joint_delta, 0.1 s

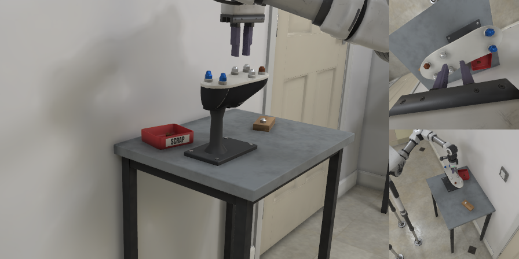R joints -17 106 80 108 72 94 -58, 591 -294 259, 0 -1 -100, 58 82 0, 28. Torso joints 616. Base. Camera 369 862 392, 27 -92 -28, -96 -29 3

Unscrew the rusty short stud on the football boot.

R563497503484504502538500 B500500500
